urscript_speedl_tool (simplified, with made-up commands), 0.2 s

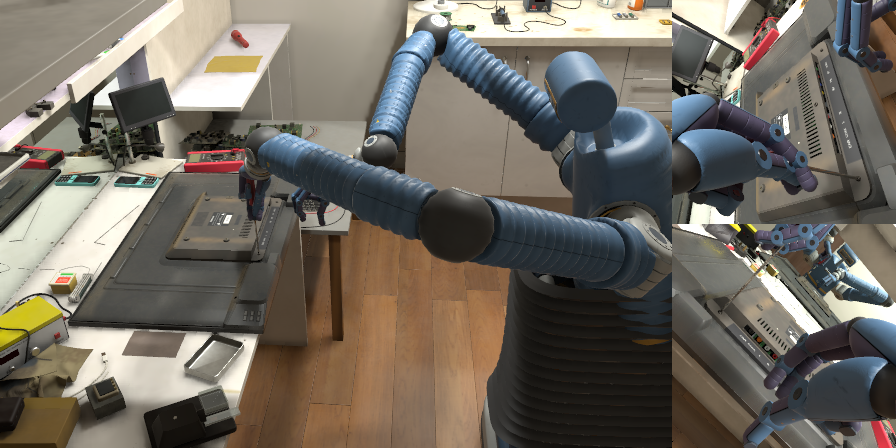R -81 865 1458, -34 94 -1, -94 -34 -3, 35, tips 15 17 144, 24 66 142, 7 66 142, -8 32 70. L -208 783 1337, -17 98 -4, 29 2 -96, 0, tips 16 -48 143, 24 -37 140, 7 -46 142, -9 -36 58. Camera 952, -1 52 85, 100 3 0

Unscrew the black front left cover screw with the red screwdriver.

right: speedl(in_tool([-0.001, -0.001, 0.000, 0.00, 0.00, 0.00]), a=5)
right: rq_move(179)
right: set_thumb([0.000, 0.000, 0.000])
right: set_index([0.000, 0.000, 0.000])
right: set_middle([0.000, 0.000, 0.000])
right: set_ring([0.000, 0.000, 0.000])
left: speedl(in_tool([0.030, 0.000, 0.000, -0.27, -0.01, -1.38]), a=5)
left: rq_move(255)
left: set_thumb([0.000, 0.000, 0.000])
left: set_index([0.000, 0.000, 0.000])
left: set_middle([0.000, 0.000, 0.000])
left: set_ring([0.000, 0.000, 0.000])
